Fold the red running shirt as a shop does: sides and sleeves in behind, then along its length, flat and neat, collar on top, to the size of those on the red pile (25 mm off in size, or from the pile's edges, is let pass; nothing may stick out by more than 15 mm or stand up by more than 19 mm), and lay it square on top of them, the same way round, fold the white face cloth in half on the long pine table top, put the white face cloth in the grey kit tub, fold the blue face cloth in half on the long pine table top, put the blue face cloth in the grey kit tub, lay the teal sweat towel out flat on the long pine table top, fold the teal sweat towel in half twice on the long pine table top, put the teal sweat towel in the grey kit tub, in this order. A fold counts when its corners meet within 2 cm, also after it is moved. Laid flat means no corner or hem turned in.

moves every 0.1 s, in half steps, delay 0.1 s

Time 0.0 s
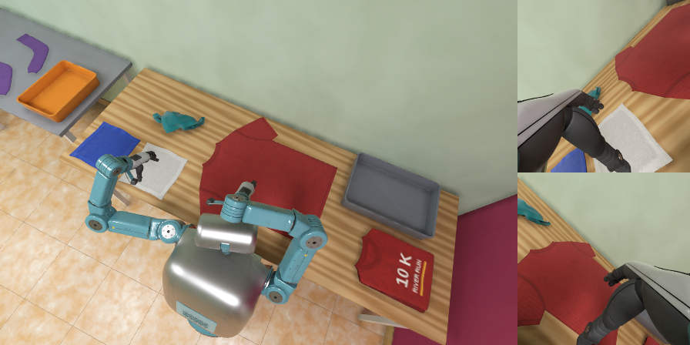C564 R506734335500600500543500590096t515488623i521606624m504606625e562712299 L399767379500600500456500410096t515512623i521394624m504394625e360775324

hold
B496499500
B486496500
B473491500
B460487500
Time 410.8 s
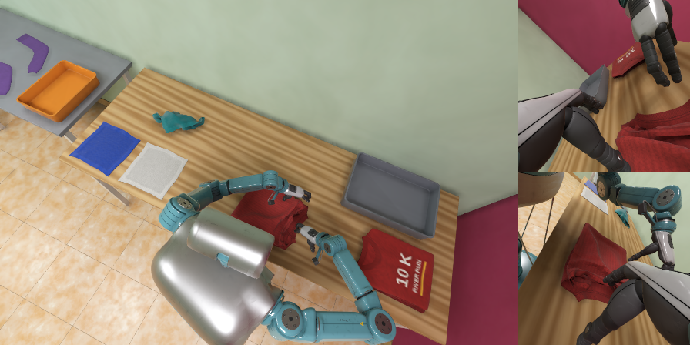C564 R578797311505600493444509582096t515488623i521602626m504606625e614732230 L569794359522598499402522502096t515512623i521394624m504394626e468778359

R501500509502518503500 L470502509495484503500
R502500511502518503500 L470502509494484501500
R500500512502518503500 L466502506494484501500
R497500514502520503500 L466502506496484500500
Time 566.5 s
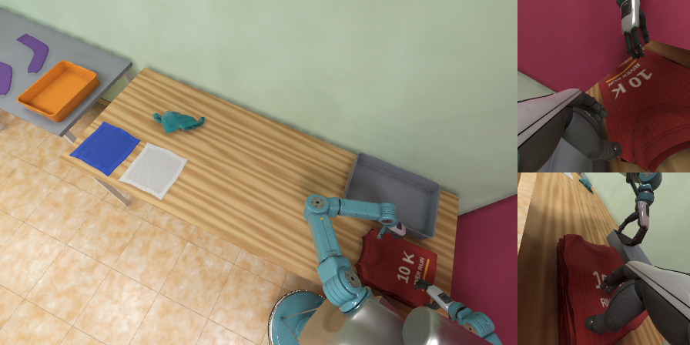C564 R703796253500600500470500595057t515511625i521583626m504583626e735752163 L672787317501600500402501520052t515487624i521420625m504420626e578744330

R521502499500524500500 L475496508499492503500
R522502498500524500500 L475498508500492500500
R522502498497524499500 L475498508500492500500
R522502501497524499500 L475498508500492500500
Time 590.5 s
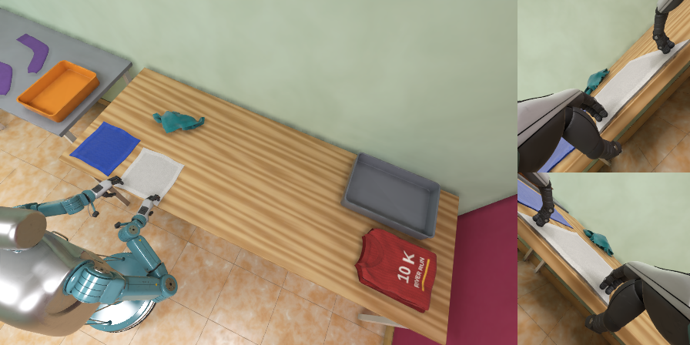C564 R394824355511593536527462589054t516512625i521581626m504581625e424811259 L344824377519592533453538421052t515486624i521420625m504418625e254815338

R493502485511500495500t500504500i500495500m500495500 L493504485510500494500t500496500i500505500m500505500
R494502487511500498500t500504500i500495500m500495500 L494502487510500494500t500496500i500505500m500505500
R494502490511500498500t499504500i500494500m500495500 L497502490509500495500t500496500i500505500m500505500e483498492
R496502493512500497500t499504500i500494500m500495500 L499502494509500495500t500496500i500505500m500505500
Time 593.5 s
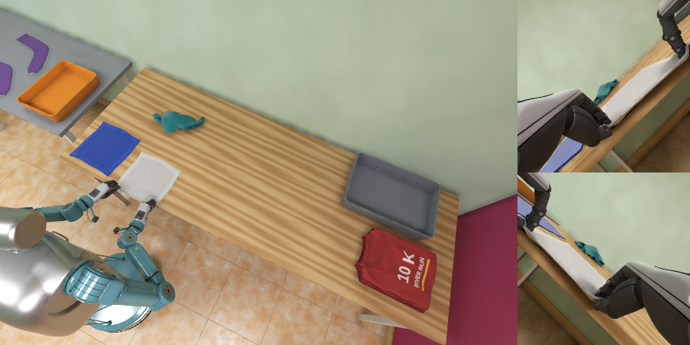C564 R392822354515584552524445580000t515540624i522551626m505554625e423811252 L344821376528583547457555428000t513457622i520442627m504444626e249815334

R503500501 L499502503
R503494501497500499500 L499498503497500502500
R503490501496500500500 L501492502
R504486502 L502486503497500502500
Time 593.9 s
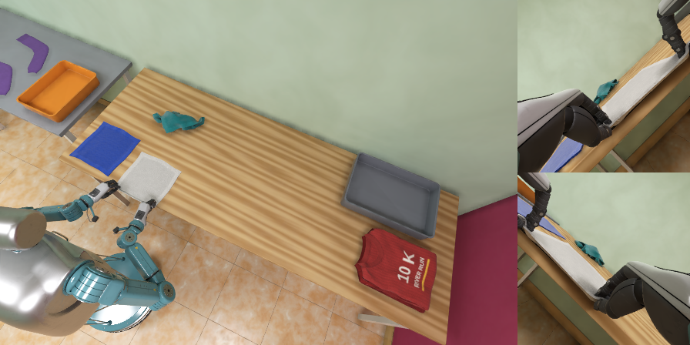C564 R392821354515584552524446581000t515540624i522551626m505554625e423811252 L344821376528584547457554428000t513457622i520443627m504444625e249815334

R502480503497502502500 L501480506497500502500
R502476503496502500500 L502476508497502502500
R501472506496500500500 L503472510497502502500
R504470507494500501500 L505470511495502503500
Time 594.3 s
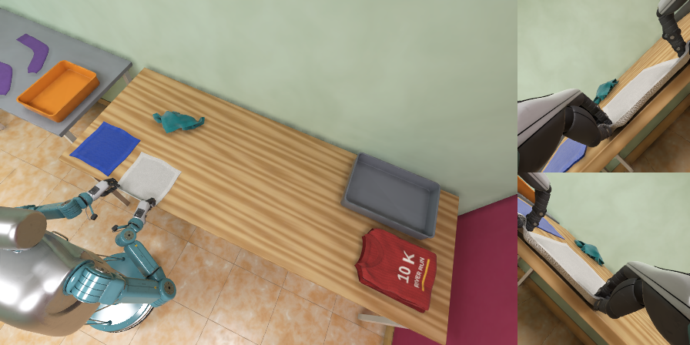C564 R393817354515586549525449582000t515540624i522551626m505554625e423812256 L344817376527586544456552427000t513457622i520443627m504444625e252815336

R505468509494502501500 L506468513495500503500
R506466510494502501500 L507466515493500504500e527490533
R506466513490502503500 L508464516490500506500e534486540
R508464516484500505500 L510462520486502508500
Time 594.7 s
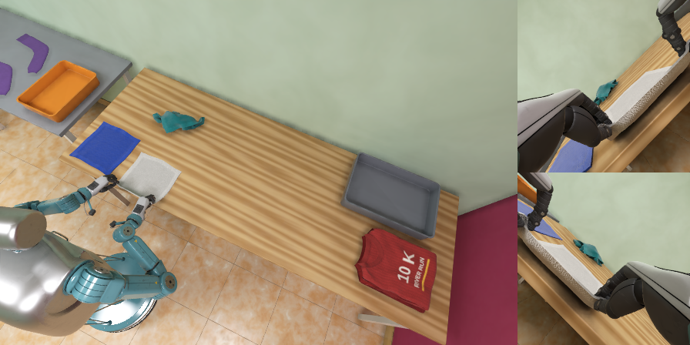C564 R394812356515588546526452584000t515540624i522551626m505554625e423811263 L345812378525588541454548425000t513457622i520443627m504444625e257814342

R511460522483500506500 L512460523486500511500
R513456525483500506500 L513458525483500510500
R514458527480500505500 L512460528483500510500
R516464530480500505500 L514462531483500510500
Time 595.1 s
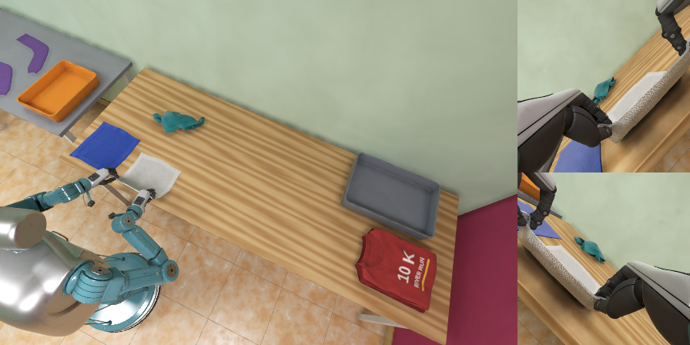C564 R396803360511593535529464589000t515540624i522551626m505554625e423809277 L348803383519593531451536421000t513457622i520443627m504444625e268810351

R514472531481500507500 L514472531483500510500
R516482530481500507500e504470556 L516482530483500510500
R516490530480500505500 L514492531481500511500
R516498530478500506500 L514498531482500513500
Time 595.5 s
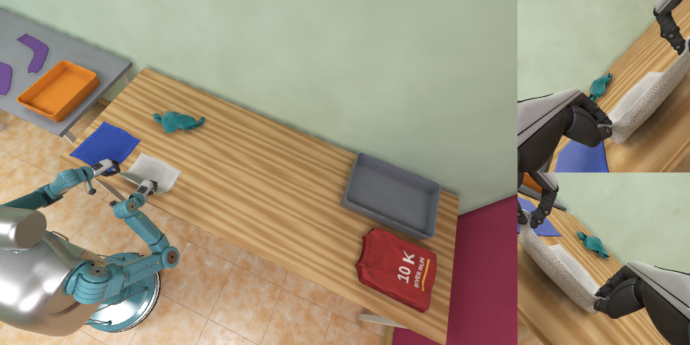C564 R398797366506598521530478593000t514540624i522551626m505553625e423803291 L351797389512598519449522417000t513457622i520443627m504444625e278804358

R514502531479500508500 L514500531482500513500e521464531
R514504531479500508500 L516502530481500511500e513456537
R514504531478500506500 L514506531481500511500e508454537
R516506530478500506500 L514506531481500511500t505477489e508454533
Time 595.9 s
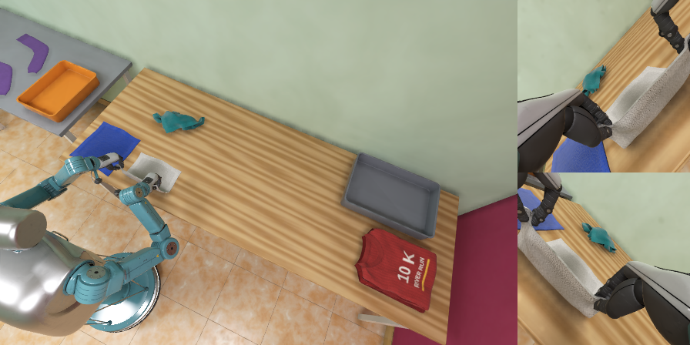C564 R401797372501600505530495595000t514540624i522551626m505553625e422798300 L354797395502600505447505415000t513458622i520444626m504445625e284796365

R515506528480500505500 L514508531481500511500e509454530
R514508527481500507500 L513508529481500511500e511456526
R513512525483500506500 L512514528483500510500e512464521
R512516523484500505500 L511516526486500508500e513470513
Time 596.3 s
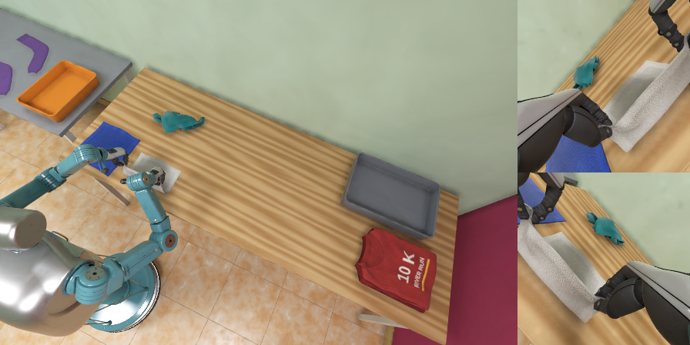C564 R404798376497600491530509595000t514540624i522551626m505553625e421792307 L356798400495600492447491416000t513458623i520444626m504445625e287786371

R511518522484500505500 L510520524486500508500e513474511
R510520520486500504500 L509522523488500507500e512476509
R509522518488500503500 L510524520488500507500e511480507
R508522516488500503500e502482511 L508524516490500506500e510482505
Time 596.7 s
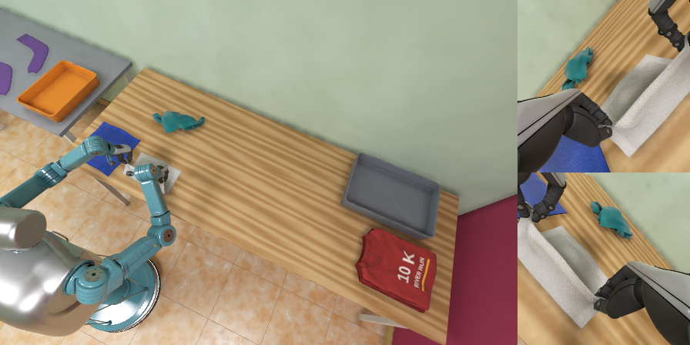C564 R406801381493597479529523593000t514540624i522551626m505553625e419789312 L358801404488597481448478417000t513458623i520444626m504445625e290780374

R507520512490500503500e507482508 L506520513492500507500e509484504
R505516509492502502500e508484505 L503518510494500506500e507486503
R504514507494500501500 L502514508495500503500e503486505
R503510505496500500500 L501512509497498502500e500488504
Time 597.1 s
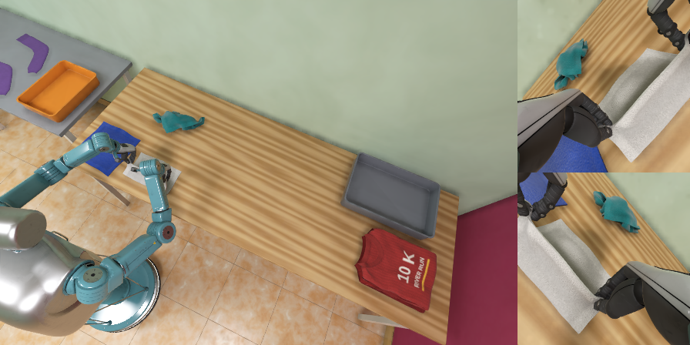C564 R407805384490595471529531591000t514540624i522551626m505553625e420785314 L359805407483595474450469419000t513458623i520444626m504445625e292777375

R502508503497500502500 L500508507497498502500e500488504
L502506503e499490505
R503502501
L498500501
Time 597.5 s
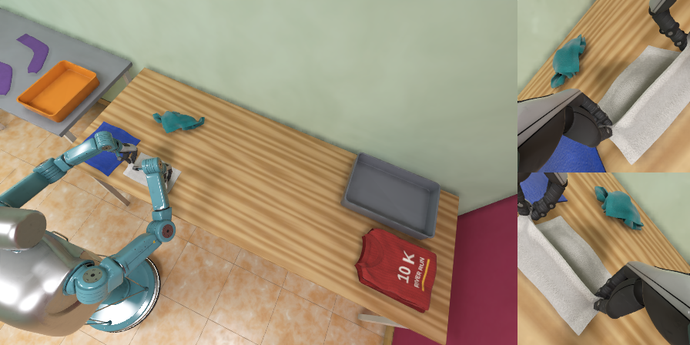C564 R407807384489594467529535589000t514540624i522551626m505553625e420784315 L360807408482594471451466420000t513458623i520444626m504445625e292774376

hold
R500500500
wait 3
R501500502 L501502502
R503502505 L501504506498500501500
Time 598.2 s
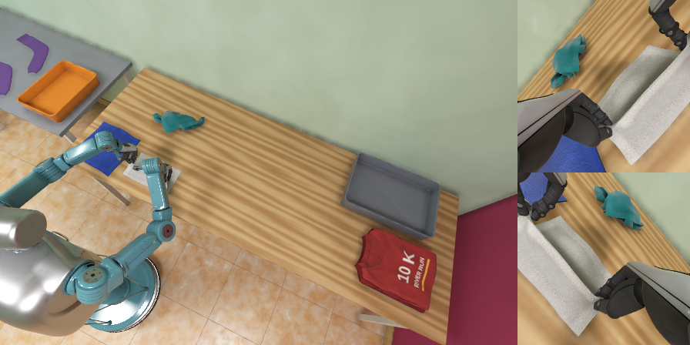C564 R407807385489594467529534589000t514540624i522551626m505553625e420784315 L360807408482594471451466420000t513458623i520444626m504445625e292774376

R506506510497500499500 L505506511
R509508515496500500500e501482509 L507506515497500502500
R510510520494500501500e503476512 L509510518497502502500
R511512522e501474513 L510512520495502503500
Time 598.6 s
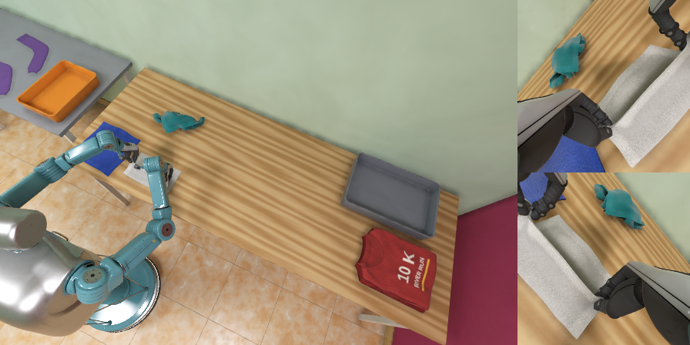C564 R408808387489593466528536589000t514540624i522551626m505553625e419783316 L361808410481593470451464420000t513458623i520444626m504445625e294773376

R512512523497500502500e498476515 L511514522495500503500
R513512522495500503500e496474516 L511512522497500502500
R511514519494500501500e495476515 L510514520497500502500
R509514518e494478513 L509514518497500502500
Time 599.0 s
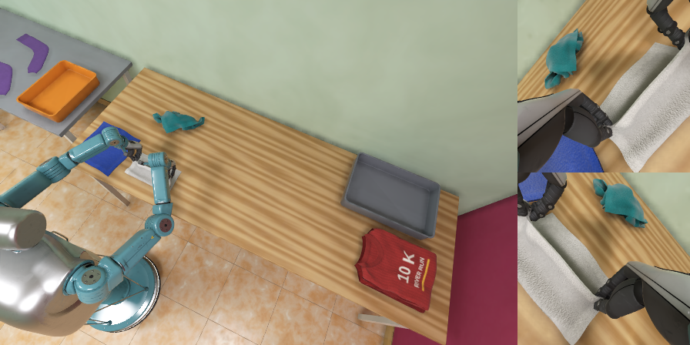C564 R410810391488592463528539588000t514540624i522551626m505553625e419777319 L363810414479592467451461422000t513458623i520444626m504445625e300769375

R509514518498500501500e491484512 L507514515
R509514515498500501500 L505514516499500503500
R509516515 L507516515
R508514514497500499500 L507514515498500501500
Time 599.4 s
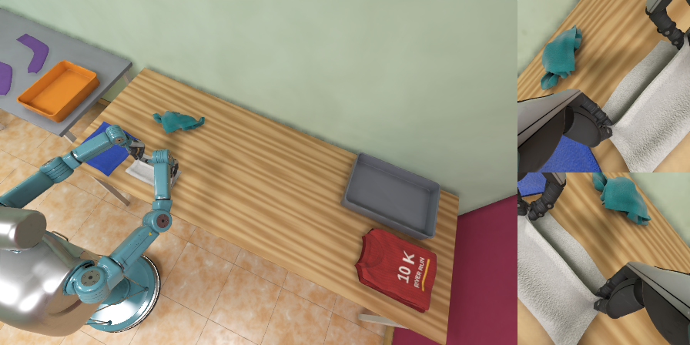C564 R412814395487591460528542586000t514540624i522551626m505553625e417773322 L364814418478591464452458423000t513458623i520444626m504445625e306766373

R506514510 L505514511498500501500
R505512509498500501500 L502512508498500501500
R503508505 L501508506
R502504503 L500504504
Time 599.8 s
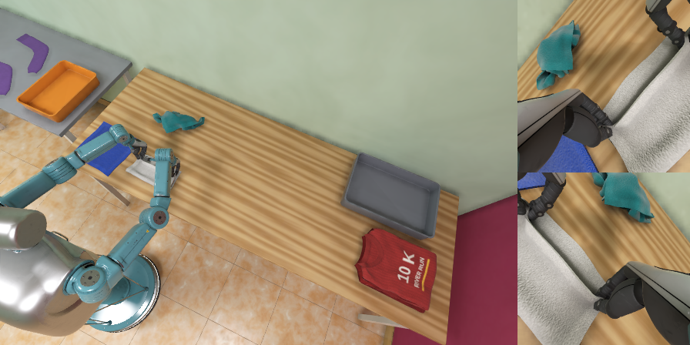C564 R413817397487590458527544586000t514540624i522551626m505553625e414771325 L366817420477590463453456424000t513458623i520444626m504445625e312761371

L501502502
hold
hold
R501502502502500499500 L499500503502500499500e490498506
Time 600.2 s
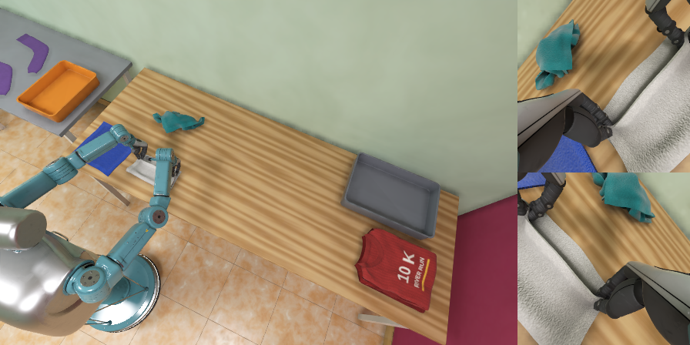C564 R414817398486590458527544586000t514540624i522551626m505553625e413770325 L366817421477590463453456423000t513458623i520444626m504445625e313760370

R502502503506500499500 L499500505505500497500e476506515
R503500505510500497500 L500500507509500495500e465514519
R505500504511500495500 L500502504509500495500
R505500504510500497500 L499502503509500495500
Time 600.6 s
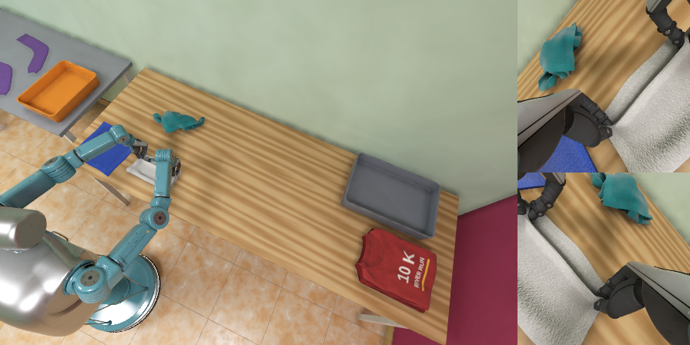C564 R414818398488592462528540587000t514540624i522551626m505553625e414772324 L366817422479592466452460422000t513458623i520444626m504445625e309762372

R504500502508500498500 L499500503506500494500
L497500502
R501500502 L498500501502500499500
hold
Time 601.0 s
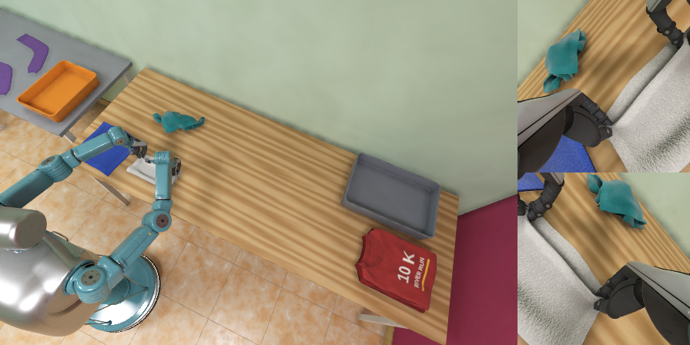C564 R414818399489594467529535589000t514540624i522551626m505553625e416775322 L366817422482594471450465420000t513458623i520444626m504445625e304764374

hold
hold
Rt504524489i497483492m500493496 Lt505480491i500519492m500507496
Rt502506496i499499498m499505499 Lt503497498i501504497m500496499
Rt501485500i500517500m499515500 Lt501516501i499485500m500488500
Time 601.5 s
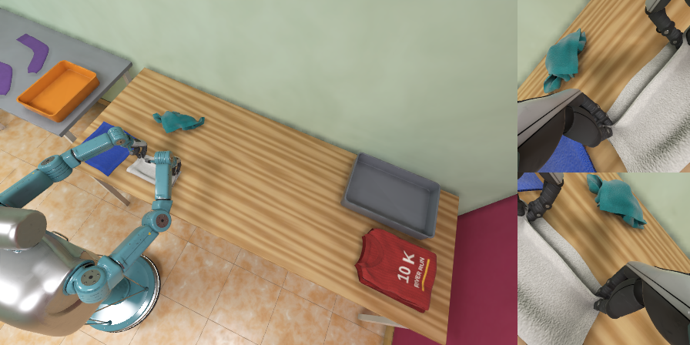C564 R414818399489594467529535589000t514540624i522551626m505553625e416774322 L366817422482594471450466420000t513458623i521444626m504445625e304765374

Rt501478501i500522500m500520501 Lt499523501i495485499m500483501
Rt501476501i498522499m500518501 Lt500524502i497481499m500485501
Rt500488500i499512499m500509500 Lt499512501i499490500m500489501
Rt500496500i499504500 L500500500i500496500m500494500
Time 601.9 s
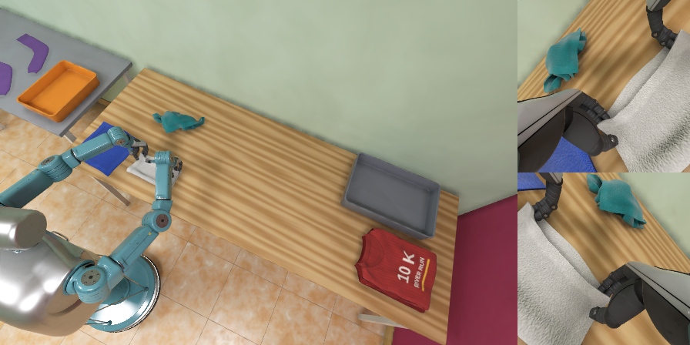C564 R415818399489594467529535589029t515525624i522569626m504570625e416774322 L366818422482594471451466420028t516475624i522432625m504433625e304765374

Lt500499500
Ri500499500 Lt500499500
Rt500501500
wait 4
R500500500502500499500 L501500502502500499500
R501500502503500498500
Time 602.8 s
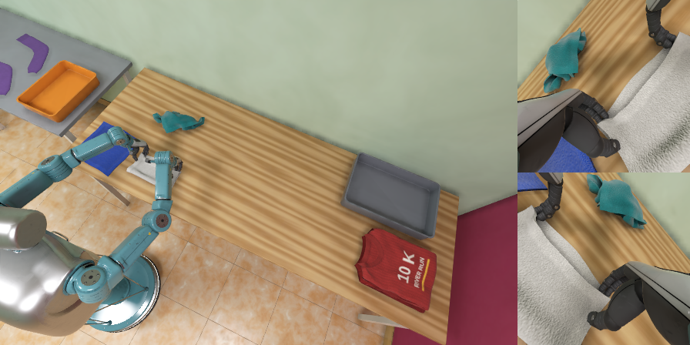C564 R415818399489594467529535589042t515518624i521575625m504576625e416774322 L366818422482594471450466420042t515482625i521425625m504424625e304765374

R503500501504500500500 L501500502503500498500
R501500502504500500500 L501500502505500497500
R501500502506500499500 L501500502505500497500
R501498502508500498500 L501500502505500497500
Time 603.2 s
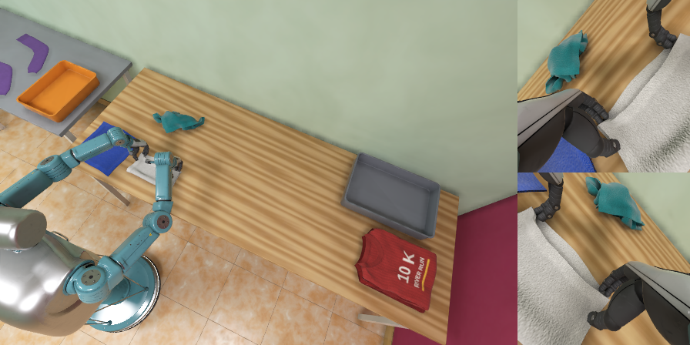C564 R415818400490595470529532590042t515518624i521575625m504576625e417776321 L366817423483595474450469419042t515482625i521425625m504424625e302766375

R504498502508500498500 L501498502507500496500
R502498503508500498500 L499498503509500495500
R499498503510500497500 L500498504509500495500
R501498502510500497500 L502498503509500495500
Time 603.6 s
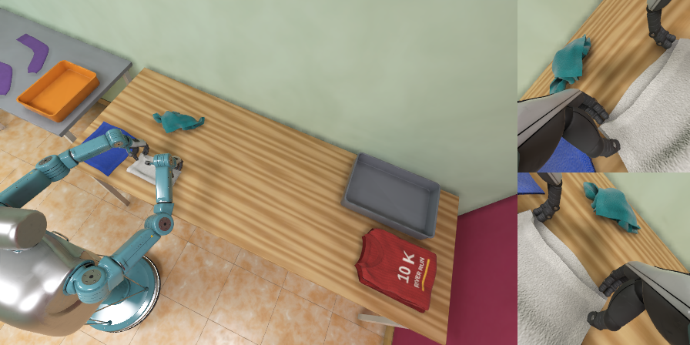C564 R415817401492597475529526592042t515518624i521575625m504576625e419778319 L367817423486597478449474418042t515482625i521425625m504424625e299768376

R503496501511500495500 L501494502510500494500
R502490503514500496500 L501490502511500491500
R501484502514500496500 L499484503511500491500
R501480502514500496500 L501480502512500493500
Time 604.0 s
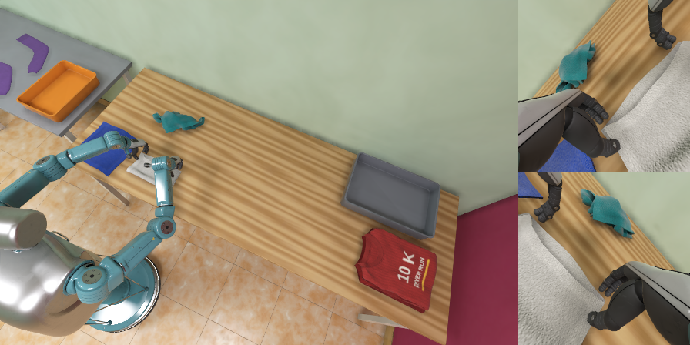C564 R416816401495599484530517594042t515518624i521575625m504576625e421781316 L367816424491598486448483416042t515482625i521425625m504424625e295770377

R500478500513500494500 L500476500512500493500
R499476498511500495500 L499476498512500493500
R498476492510500497500 L496476493510500494500
R493474485511500498500 L493474485509500495500
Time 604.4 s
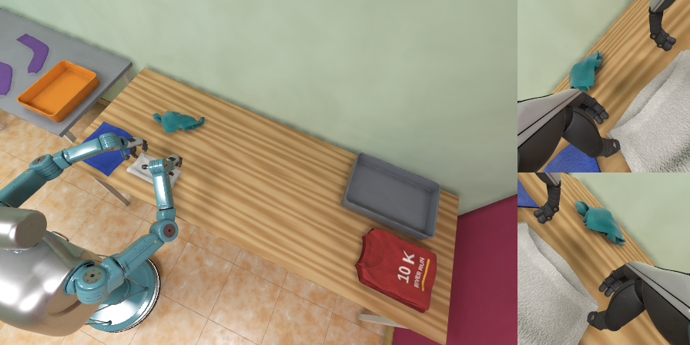C564 R416812402498600492530508595042t515518624i521575625m504576625e423782313 L367812425495600493447492415042t515482625i521425625m504424625e290771378

R489474478511500498500 L492472479509500495500
R486474473510500497500 L489474474509500495500e466498506
R487476471510500497500 L487478471509500495500
R486480469510500497500 L486482469509500495500
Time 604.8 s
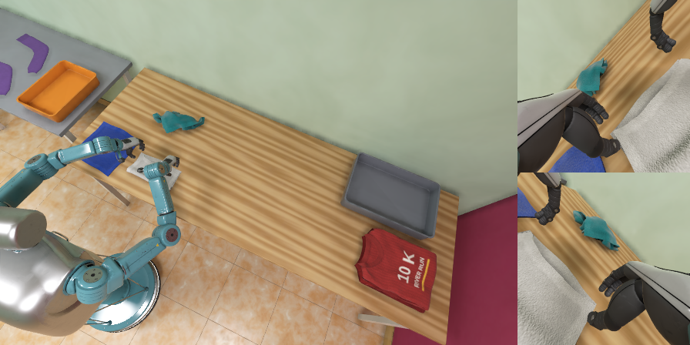C564 R414806398500600501530499595042t515518624i521575625m504576625e426785309 L366806421500600501447501415042t515482625i521425625m504424625e283771379

R486486469508500498500 L486488469507500496500
R484492470506500499500 L487492471505500497500
R486494469504500500500e513508478 L487492471505500497500
R485496467504500500500e513508478 L485496467503500498500
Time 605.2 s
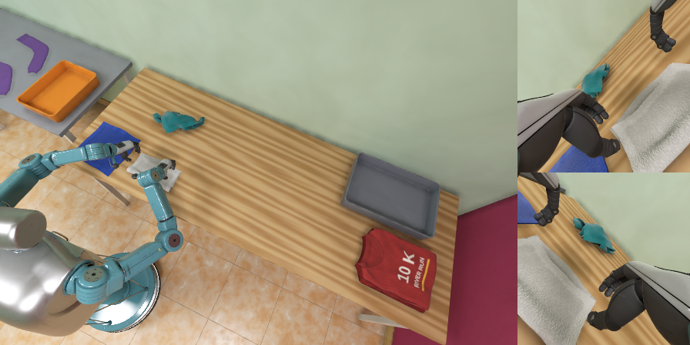C564 R411803392502600507530492595042t515518624i521575625m504576625e429788304 L363803415504600507447508415042t515482625i521425625m504424625e277773379

R483498468503500498500e511510479 L485498467503500498500
R483500468503500498500 L484498470503500498500
R486498473 L485498472503500498500
R489498474502500499500 L487498475
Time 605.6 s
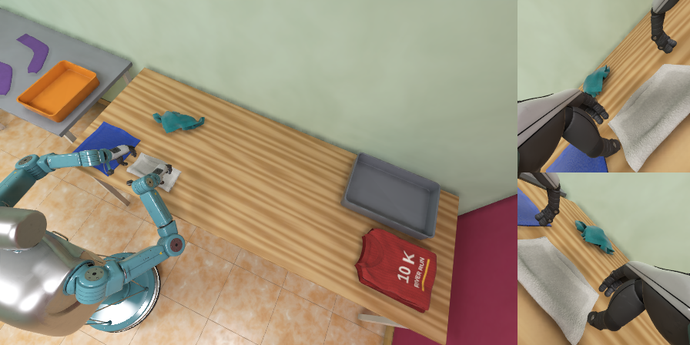C564 R408802385503599511530489595042t515518624i521575625m504576625e431790300 L360802408506599510448512416042t515482625i521425625m504424625e273775379

R489500478502500499500 L490500480502500499500
R492500484 L492500484
R495500489502500499500 L494500487
R498500492 L496500493500500500500
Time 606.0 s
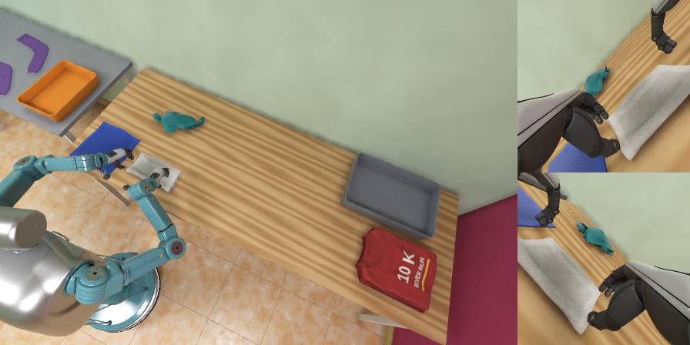C564 R406802381504599512530487594042t515518624i521575625m504576625e432791297 L358802404507599512448514416042t515482625i521425625m504424625e270776378

L498500497
R499500498
hold
hold
hold
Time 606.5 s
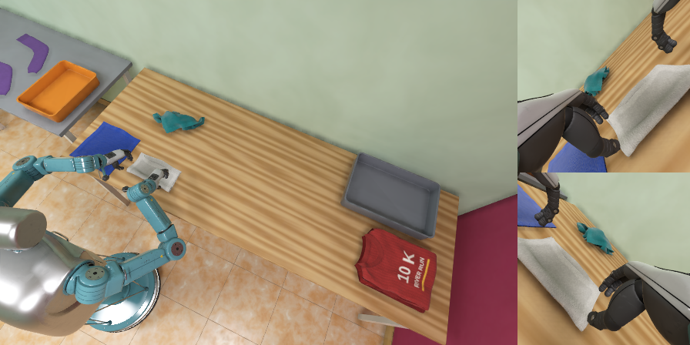C564 R405802379505599513530486594042t515518624i521575625m504576625e432792296 L357802403507599512448514416042t515482625i521425625m504424625e269776378

R500502500 L500502500
R499504498 L501506497
R501510497 L500510496
R501514495498500501500 L500514493
R500520493 L499518491
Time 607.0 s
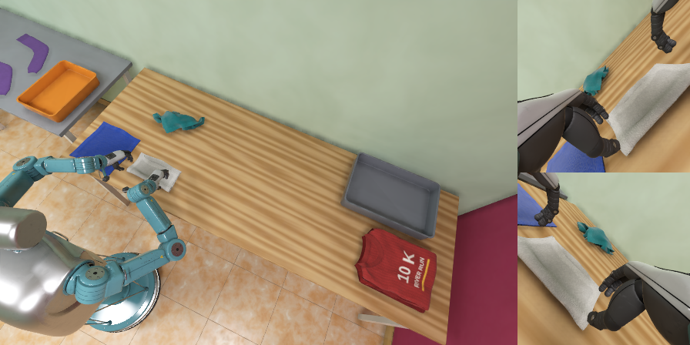C564 R405803379505599513530486594042t515518624i521575625m504576625e432792296 L357803402507599512448514416042t515482625i521425625m504424625e269777378

R499524491498502501500 L498522489498502501500
R500524493 L498524492
R500524496 L499526494
R500524496 L501524495498502501500e495504496
